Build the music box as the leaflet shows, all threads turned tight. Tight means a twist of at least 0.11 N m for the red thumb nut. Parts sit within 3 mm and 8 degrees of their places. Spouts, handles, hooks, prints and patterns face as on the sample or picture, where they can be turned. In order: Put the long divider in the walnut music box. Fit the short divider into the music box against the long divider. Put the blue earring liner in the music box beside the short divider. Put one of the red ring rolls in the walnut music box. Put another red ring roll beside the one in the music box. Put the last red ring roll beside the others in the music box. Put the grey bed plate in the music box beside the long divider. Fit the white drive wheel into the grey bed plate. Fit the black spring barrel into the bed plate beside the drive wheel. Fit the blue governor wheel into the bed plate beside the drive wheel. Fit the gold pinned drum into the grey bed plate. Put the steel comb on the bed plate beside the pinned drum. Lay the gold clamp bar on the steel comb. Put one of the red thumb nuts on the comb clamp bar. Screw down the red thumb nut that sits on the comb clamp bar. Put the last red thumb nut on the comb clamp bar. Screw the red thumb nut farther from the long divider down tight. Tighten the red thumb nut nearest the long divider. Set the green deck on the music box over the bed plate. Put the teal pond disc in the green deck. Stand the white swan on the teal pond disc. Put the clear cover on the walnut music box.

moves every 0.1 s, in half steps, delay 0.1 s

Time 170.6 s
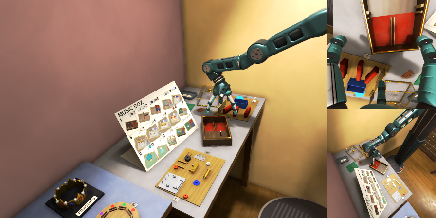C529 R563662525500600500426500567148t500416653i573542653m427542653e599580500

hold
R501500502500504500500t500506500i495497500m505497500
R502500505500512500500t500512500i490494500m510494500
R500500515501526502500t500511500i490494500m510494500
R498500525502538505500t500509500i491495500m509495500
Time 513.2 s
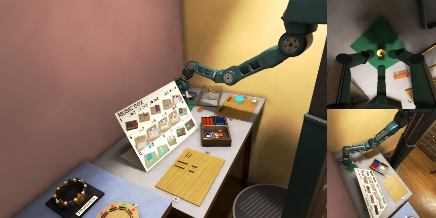C529 R515678584500600500600500493034t500475652i522513652m478513652e580620537

R499536498
R498524501
hold
hold
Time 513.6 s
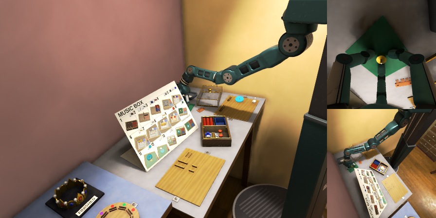C529 R515683584500600500600500493034t500475652i521512652m478513652e580619538

hold
Rm500500501
Rt500502501i499499501m501499501
Rt500507501i494497501m506496501
R502504499t500504500i498499500m502499500
Rt500506497i492495496m509495496
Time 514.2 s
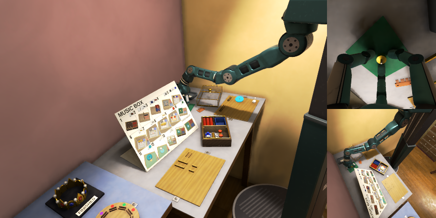C529 R515683584500600500600500493028t500479653i519511653m480511653e580619538

Rt500511495i485492493m515491493
Rt500513494i483490491m518490491
R500500500i486492493m514492493
hold
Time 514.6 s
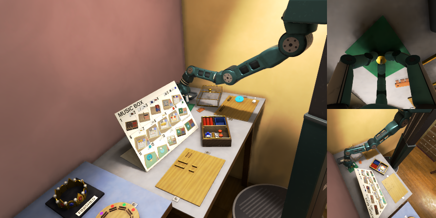C529 R515684584500600500600500493017t500483651i514508651m486508651e580620538

hold
R500496500t500510496
R500490500
R500478500
R500466500
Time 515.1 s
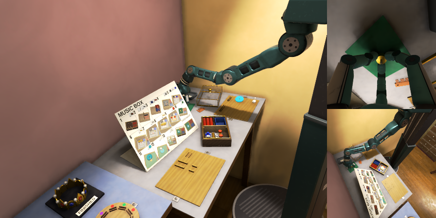C529 R515682584500600500600500493017t500483651i514508651m486508651e580620537

R500458500
R500456500
R500464500
R500476500
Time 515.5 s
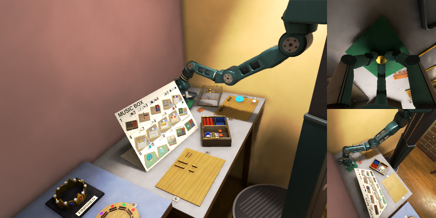C529 R515674584500600500600500493017t500483651i514508651m486508651e580620537

R500488500
hold
hold
hold
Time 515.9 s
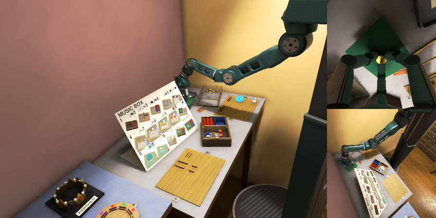C529 R515672584500600500600500493017t500483651i514508651m486508651e580620537

R500496500
R500488500e499490498
R500476500e499476498
R500464500e499464498
R500454500e499460498
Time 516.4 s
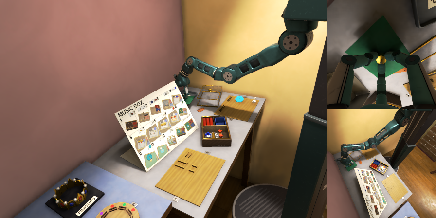C529 R515667584500600500600500493017t500483651i514508651m486508651e580616538

R500448500e500458500
R500450500e500458500
R500458500e499460498
R500464500e499462498
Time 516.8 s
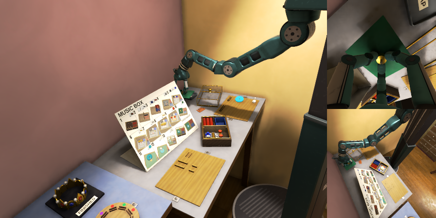C529 R515657584500600500600500493017t500483651i514508651m486508651e580607538

R500462500e499462498
R500462500e499462498
R502462499e501462497
R502460499e501460497
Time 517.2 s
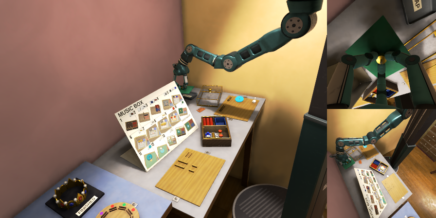C529 R515649584500600500600500493017t500483651i514508651m486508651e580599538

R500458500e500458500
R500460500e500460500
R500462500e499460498
R500462500e499460498
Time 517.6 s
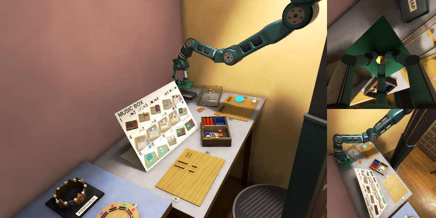C529 R515640584500600500600500493017t500483651i514508651m486508651e580590538

R500460500e499460498
R500460500e499460498
R500460500t500511495i487491493e499460498
R500464500i487491493e501462497
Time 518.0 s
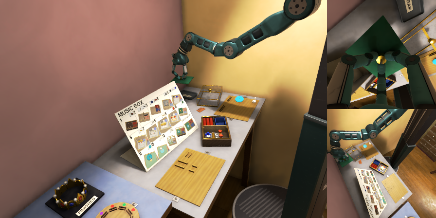C529 R515632584500600500600500493017t500483651i514508651m486508651e580582538

R500470500i487491493e501462497
R502482499i487491492e501472497
Ri487491492
Ri487491492
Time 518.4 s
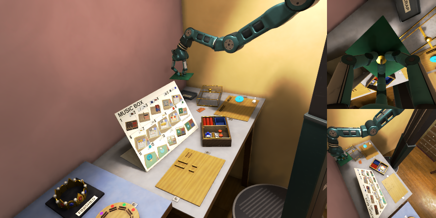C529 R515628584500600500600500493017t500483651i514508651m486508651e580576537

Ri487491492
Ri487491492
Ri487491492
R502496496i487491492
R506498484i487491492
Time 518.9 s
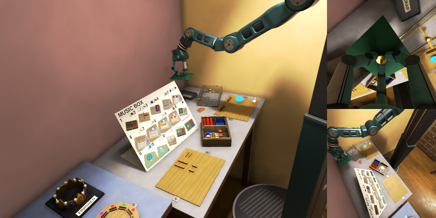C529 R515628584500600500600500493017t500483651i514508651m486508651e580577537

R514500463503498501500i487491492
R522500438503494501500i487491492
R531500418501492502500i487491492
R535498404501492502500i487491492
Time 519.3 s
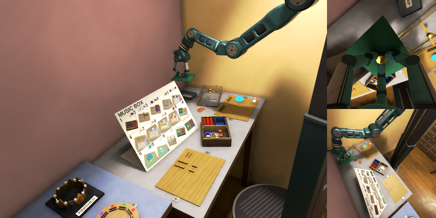C529 R518628575499600501600501496017t500483651i514508651m486508651e585588529

R538498397501490502500i487491492
R539500394502490499500i487491492
R540500396502490499500i487491492
R538500397501490502500i487490493m513493494
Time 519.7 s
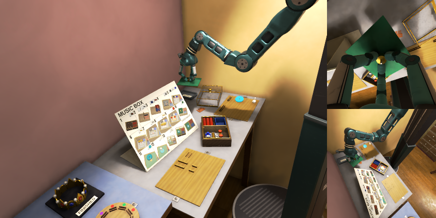C529 R526628553498600503600502503017t500483651i514508651m486508651e594600515

R537500395501490502500i487490493
R539502394500490500500i487490492m513493493
R540504396500492500500i487490492
R539514399501492502500i487490492
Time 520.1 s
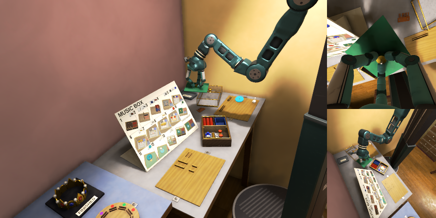C529 R535628531496600504599503510017t500483651i514508651m486508651e605607502

R536530401503490501500i487490492
R533548410502490499500i487490492
R529566422500492500500i487490492
R524582434501494502500i487490492
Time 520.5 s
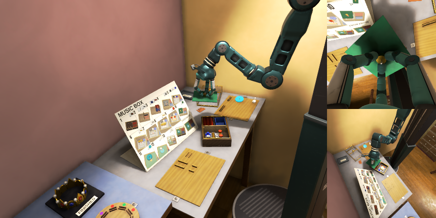C529 R542636511496600506599503517017t500483651i514508651m486508651e619611492

R523592440501494502500i487490492
R521594444i487490492
R520590447500496500500i487490492
R517580453501494502500i487490492
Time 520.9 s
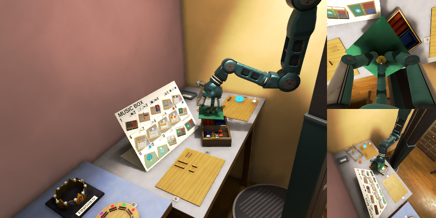C529 R547655499495600507598504520017t500483651i514508651m486508651e632612489

R516566461i487490492
R512544474i487490492
R506526484500498500500i487490492
Ri487490492m513493493
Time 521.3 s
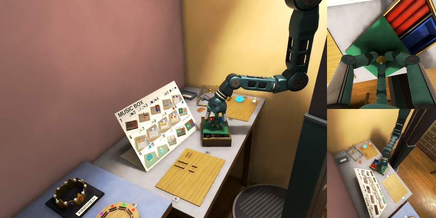C529 R549667492494600507597504522017t500483651i514508651m486508651e636612489

Ri487490492
R500498500498500501500i487490492
Ri487490492
Ri487490492
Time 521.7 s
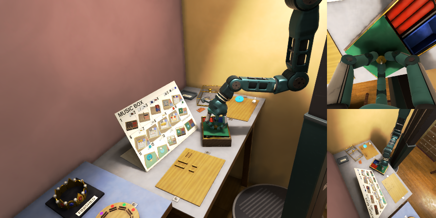C529 R550668491494600507597504523017t500483651i514508651m486508651e636612489

R500500500i487490492m513493493
R499504498500498500500i487490492m513493493
R498508497i487490492m513493493
R498510497i487490492m513493493
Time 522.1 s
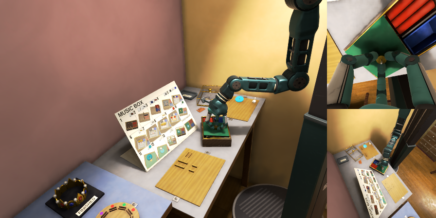C529 R550669491494600507597504524017t500483651i514508651m486508651e636612489

R501510497i487490492m513493493
R502504496i487490492m513493493
R504500495i487490492m513493493
R504500495i487490492m513493493
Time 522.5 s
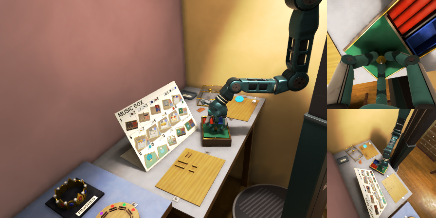C529 R550670490494600507597504524017t500483651i514508651m486508651e636612489

R503502498497500499500i487490492m513493493
R502504499495500496500i487490492m513493493
R500506500494500494500i487490492
R500508500494500494500i487490492
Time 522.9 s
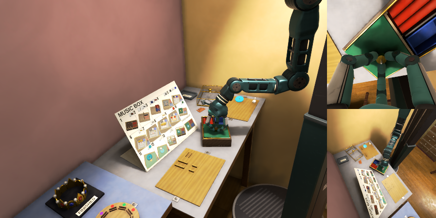C529 R550671490495600505597504524017t500483651i514508651m486508651e635612489

R500508500492500495500i487489492
R500506500492498495500t501510495i487489492
R500508500i487489492
R500508500499500498500i487489492
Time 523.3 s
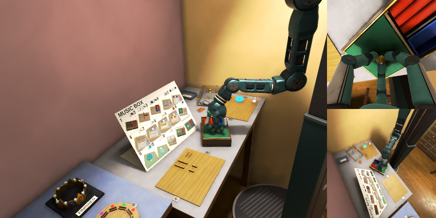C529 R550672490498600500597502525017t500483651i514508651m486508651e633612489

R500506500i487489491
Ri487489491m513493493
Ri487489492m513493493
Ri487489492m513493493
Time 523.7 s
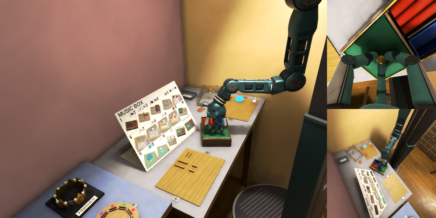C529 R550673490499600500597501524017t500483651i514508651m486508651e633612489

Ri487489492m513493493
R500502500t500506497i492493495m508496496
Rt500501499i499499499m501499499
Rt500499500i501500500m499500500
Rt500499500i501501500m499501500
Rt500498500i501501500m498501500
Rt500498500i501501500
Rt500498500
Ri502501500m499501500
R500498500
R500494500
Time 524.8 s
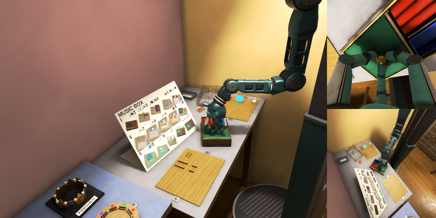C529 R550673490499600500597501524023t500479651i517510651m484509651e633612489

R498486501m498501501
R498474501t500499501i501501501m498501501
R500466500t500498501i502501501m497501501
R500462500
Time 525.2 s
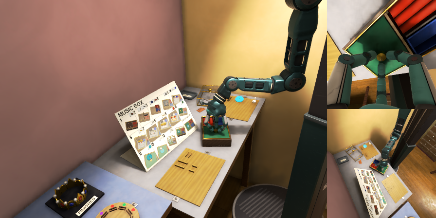C529 R549668491499600500597501524026t500478652i519511652m482511652e633612489

R500464500
R500472500
R500482500
R500492500i501500501
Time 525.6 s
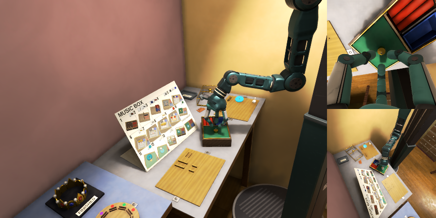C529 R550662491499600500597501524029t500477652i519511652m481511652e633612489

hold
hold
R506500513502500499500t500495500i504502500m495503500
R516500528502502496500t500489501i509505500m490506501
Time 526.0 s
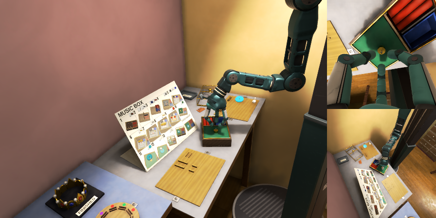C529 R550662491499600500597501524031t500476652i521512653m480512652e633612489

R529500548504504495500t500484501i513508500m486508501
R540500567508506495500t500483500i516509500m484509500
R550500582510506494500t500488500
R555500589512506492500
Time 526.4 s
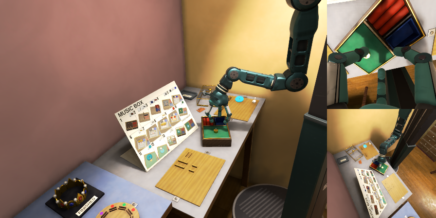C529 R558662505503600505598496521068t500458653i536521653m464521652e636612487

R555500593512508492500
R555500593513508491500
R555500593513508491500
R556500595513506491500
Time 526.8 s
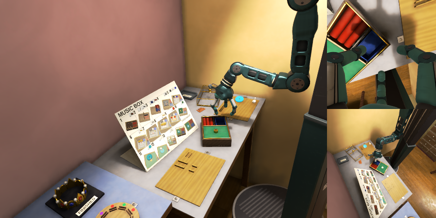C529 R570662524508599513598490515073t500456653i539522653m461523652e637611484

R556500595513506491500
R554500596513508491500
R554502596513508491500
R556502595513506491500
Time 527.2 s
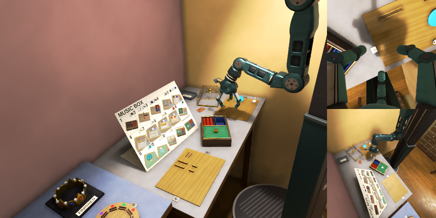C529 R582662544515597520598483508073t500456653i539523653m461523652e634612485

R555502593513506491500
R555504593512508492500
R553510594513508494500
R555514593515506493500
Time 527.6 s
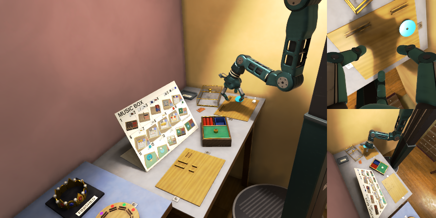C529 R593663564520594528598478502073t500456653i539523653m461523652e629612491

R554520591515506493500
R553524590513506494500
R547524581513506494500
R542520568511506495500
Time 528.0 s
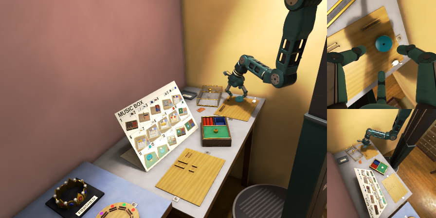C529 R605668583526590535597474495073t500456653i539523653m461523652e627611499

R529514548508504497500
R517510530
R506504513503500498500
hold
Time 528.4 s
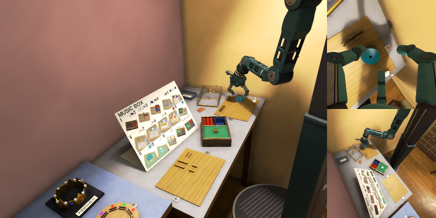C529 R609670591528588538596473492073t500456653i539523653m461523652e626611504

hold
R500500500
hold
R502502499501502502500
R502506499502508503500
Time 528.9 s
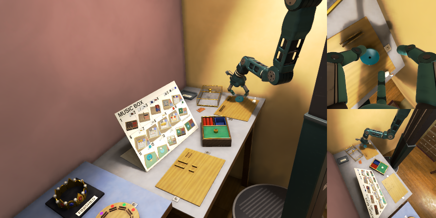C529 R609670591528588538596473492073t500456653i539523653m461523652e626611503

R503516498502514506500
R505526497505518508500
R505532497505518508500
R503536498504514507500
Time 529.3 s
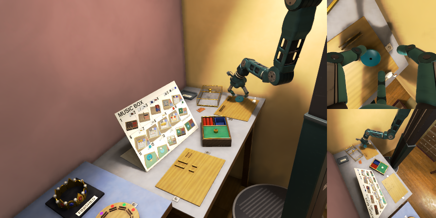C529 R610674590528588538596478481073t500456653i539523653m461523652e627611502

R502532499502508503500
R500524500
R498514501
hold
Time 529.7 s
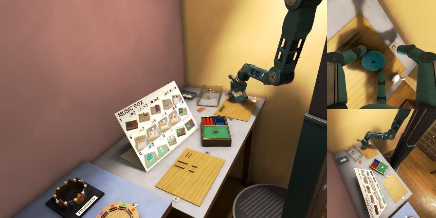C529 R610680590528588537595480476073t500456653i539523653m461523652e627611502

hold
Rt500504500i497499500m502499501
Rt500506500i496497500m507496501
Rm505497501
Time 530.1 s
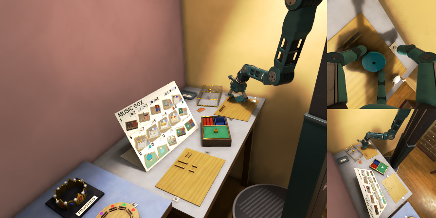C529 R610680590528588537595480476071t500457653i538522653m462522652e627611502

Rt500506499i495497499m504498500
Ri495497500m504498500
Rt500501500i499499500m501500500
Rt500503499i497498499m506497499
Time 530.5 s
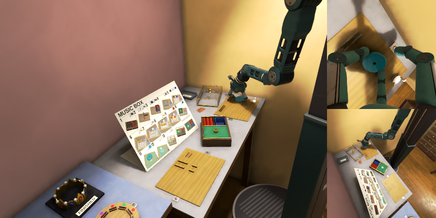C529 R610680590528588537595480476060t500463652i533519652m466519653e627611502

Rt500507498i493496498m510495497
Rt500510497i490494497m512493496
R500496500
R500490500t500511498i494497499m512493497
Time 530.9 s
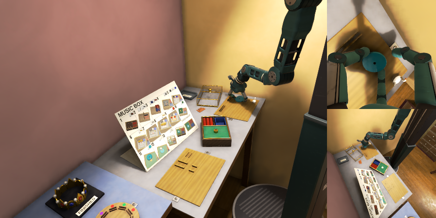C529 R610680590528588537595480476052t500463652i525515650m468518652e627611502

R500478500
R500466500t500510498
R500458500t500508498i501501500m510494497
R500458500t500506498i504503501m508496498
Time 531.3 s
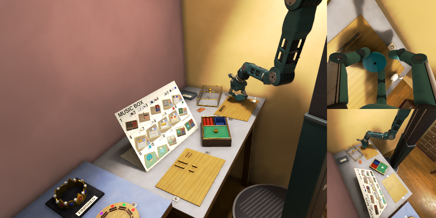C529 R610675590528588538595480477049t500464652i521512650m468518652e627611501

R500466500t500504499i506504502m506497499
R500476500t500503499i506504502m504498499
R500488500t500504499
Rt500506499i500500499m507496499
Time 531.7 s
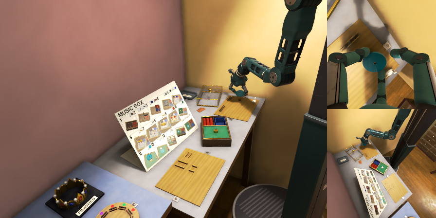C529 R610669590528588538595480476054t500463652i527516652m468519652e627611500

Rt500509498i496497498m510494497
Rt500510498i494496498m512493497
Rt500509498
Rt500507498i499499500m510494497
